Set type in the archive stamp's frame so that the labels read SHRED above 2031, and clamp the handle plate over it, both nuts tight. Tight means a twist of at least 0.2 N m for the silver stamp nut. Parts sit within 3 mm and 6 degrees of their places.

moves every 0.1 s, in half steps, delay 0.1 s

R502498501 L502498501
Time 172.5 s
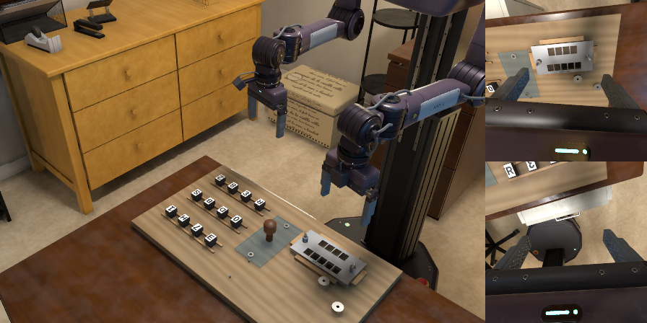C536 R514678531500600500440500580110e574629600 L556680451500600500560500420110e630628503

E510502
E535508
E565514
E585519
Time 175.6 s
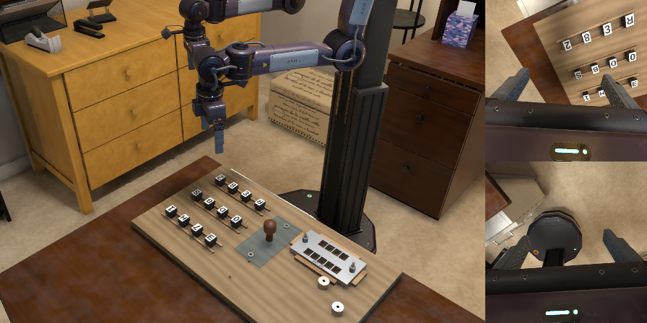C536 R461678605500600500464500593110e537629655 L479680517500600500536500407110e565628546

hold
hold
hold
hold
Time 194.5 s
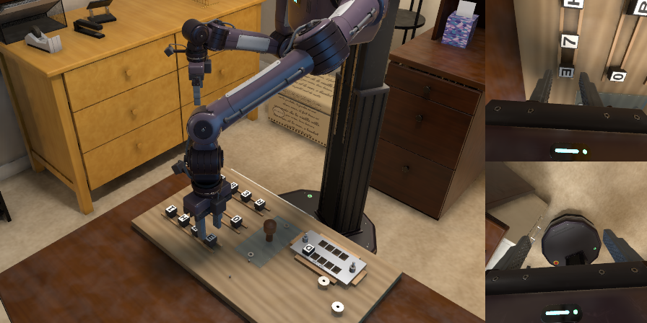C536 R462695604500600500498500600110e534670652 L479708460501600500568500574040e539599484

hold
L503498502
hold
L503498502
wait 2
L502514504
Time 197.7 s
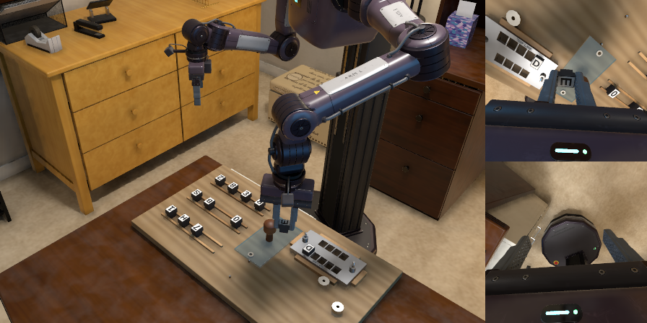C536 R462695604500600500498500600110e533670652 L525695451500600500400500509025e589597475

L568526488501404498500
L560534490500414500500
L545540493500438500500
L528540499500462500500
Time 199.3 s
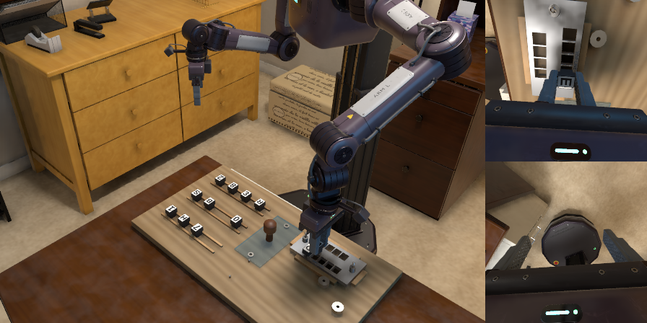C536 R462695604500600500498500600110e533670652 L544709448500600500432500427025e598597477

L500508503
L500508503
L500508503
L500510503
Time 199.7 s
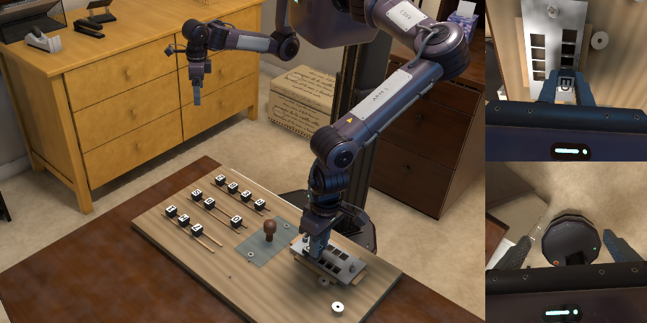C536 R462695604500600500498500600110e533670652 L544711447500600500432500427025e597598477

L500510503
L500498503
hold
hold
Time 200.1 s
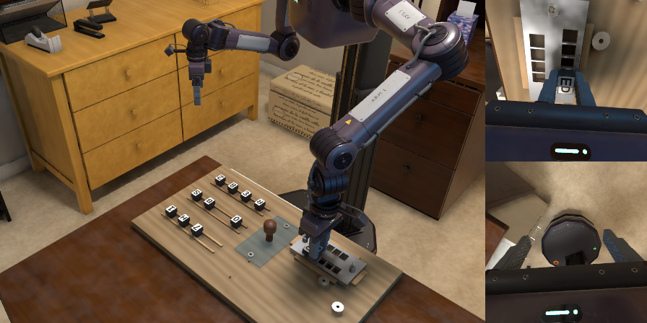C536 R462695605500600500498500600110e533670652 L544712448500600500432500427025e596598477

L502498501
hold
hold
L502480501
L502464501
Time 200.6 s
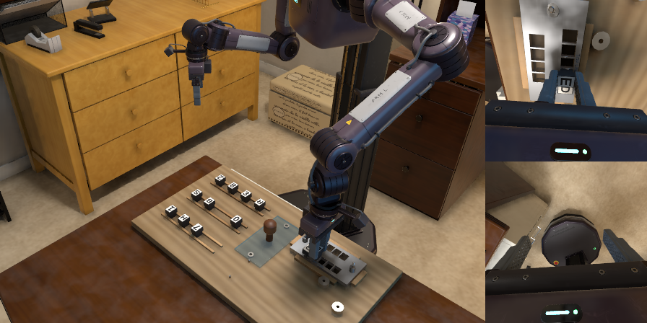C536 R462695604500600500498500600110e533670652 L544712448500600500432500427025e597598477

L500472503
L502490504
hold
hold
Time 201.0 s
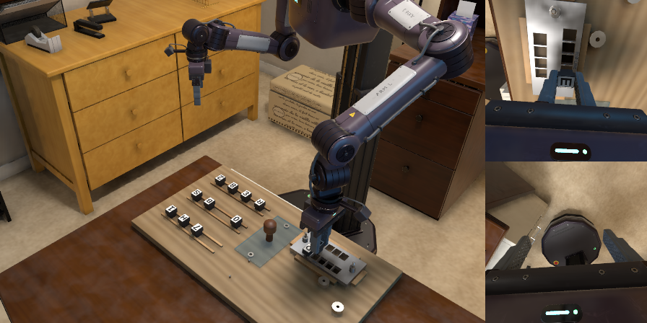C536 R462695605500600500498500600110e533670652 L544707448500600500432500427025e599597478

hold
hold
L500500503
L500502503
L500504503
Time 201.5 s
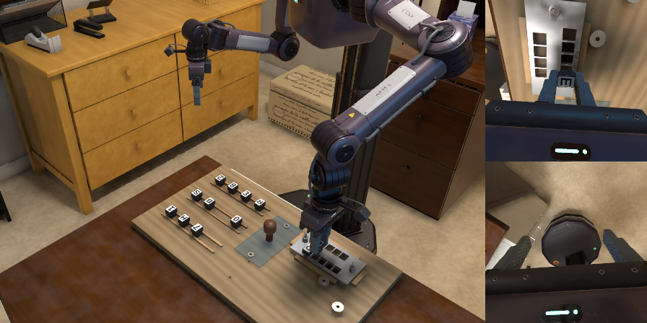C536 R462695604500600500498500600110e533670652 L544708448500600500432500427025e599597477

L500508503
L502510501
L502508501
L500508503
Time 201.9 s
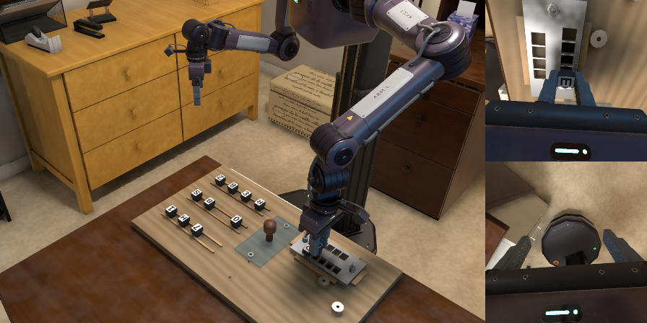C536 R462695604500600500498500600110e533670652 L543710448500600500432500427025e598598477

L500510503
L500510503
L502508504
L503508502
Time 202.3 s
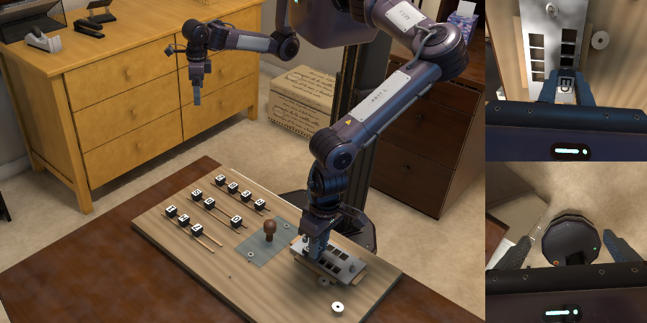C536 R462695604500600500498500600110e533670652 L543712448500600500432500427025e596598477

L503510502
L502510501
L502510501
L502506501
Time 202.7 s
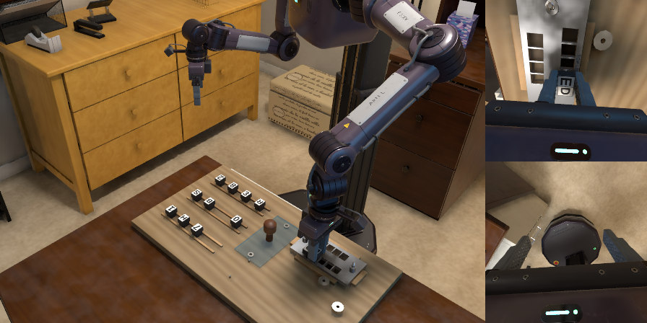C536 R462695604500600500498500600110e533670652 L543715448500600500432500427025e595599476

hold
hold
L502498501500500500510
L502498501500500500508
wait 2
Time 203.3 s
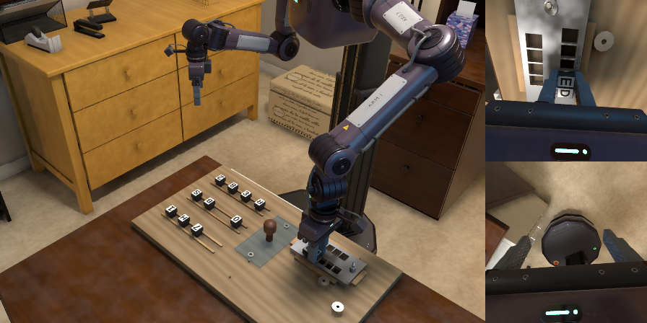C536 R462695604500600500498500600110e533670652 L543716448499600500432500427025e595599476

hold
hold
L499492504
L499472504
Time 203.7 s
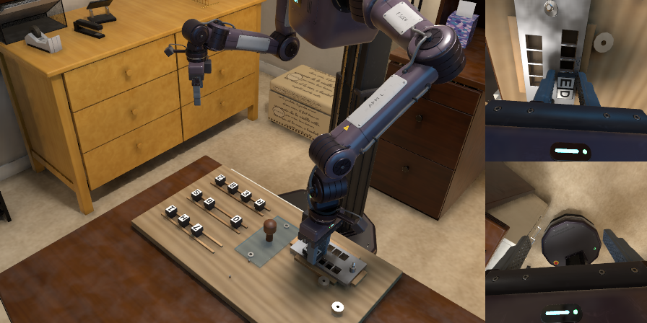C536 R462695604500600500498500600110e533670652 L543716448500600500432500427033e595599476

L496452509
L484442528
L469440549500500500503
L452452569
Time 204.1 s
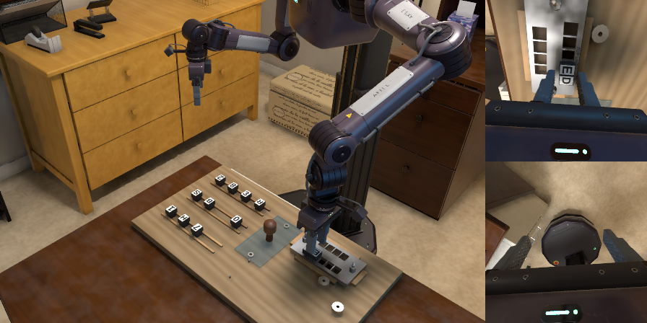C536 R462695604500600500498500600110e533670652 L542707450499600500432499427033e599597477

L442468581501500498504
L438482586
L437494588
L440506590
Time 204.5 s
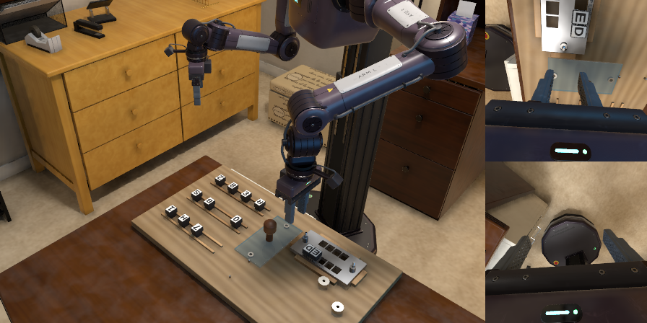C536 R461695605500600500498500600110e533670652 L529699467500600500432500427037e595597476

L441512586500500500504e431512489
L447524578
L455532564
L473532547
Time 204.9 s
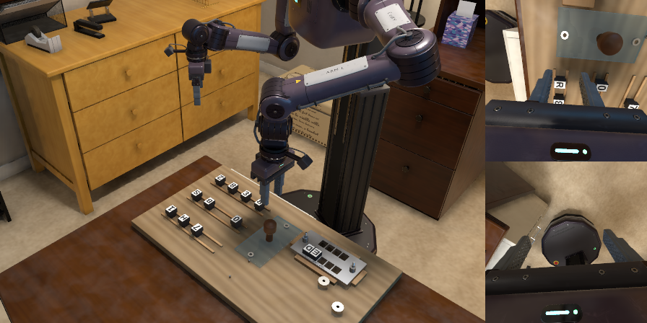C536 R462695604500600500498500600110e533670652 L516702485500600500432500427041e581600474

L481522528
L494512515
hold
L500498503
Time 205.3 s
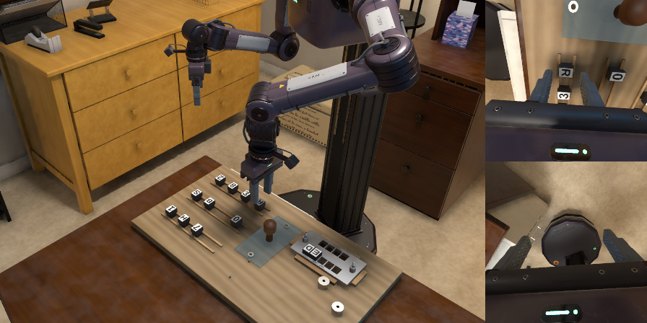C536 R462695604500600500498500600110e533670652 L511708492500600500432500427041e574604474

hold
L500502503
L500518503
L499532502
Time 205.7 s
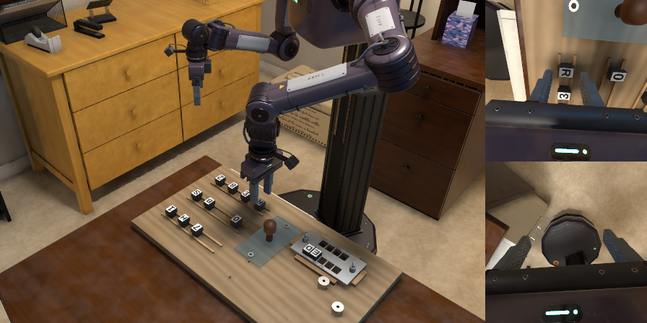C536 R462695604500600500498500600110e533670652 L511709492500600500432500427041e574604474

L500532500
L500524503499500502479
hold
L502500501
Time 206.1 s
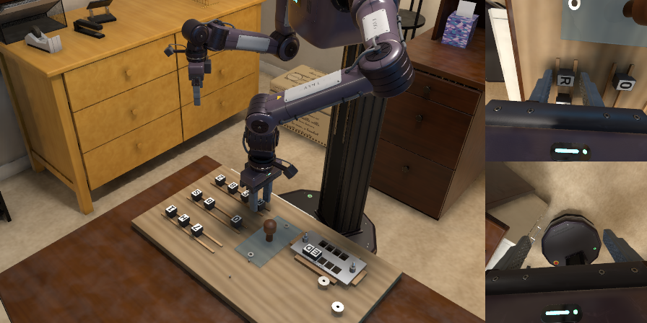C536 R461695604500600500498500600110e533670652 L511716492500600500432500427041e571606475

L502498501
hold
hold
L500492503
L500468503500500500494
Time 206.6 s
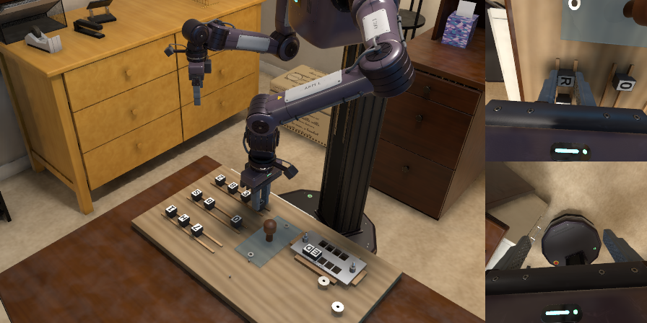C536 R462695604500600500498500600110e533670652 L511716492500600500432500427025e571606475

L506444495
L522426477
L538424456
L553436432
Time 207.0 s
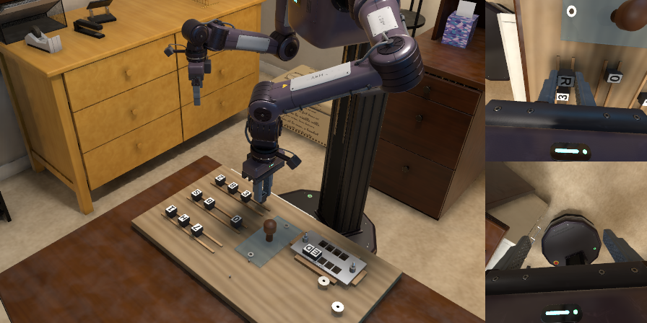C536 R461695604500600500498500600110e533670652 L513705490499600500432499427025e578602474

L564456418
L570478410
L572496406
L574512408
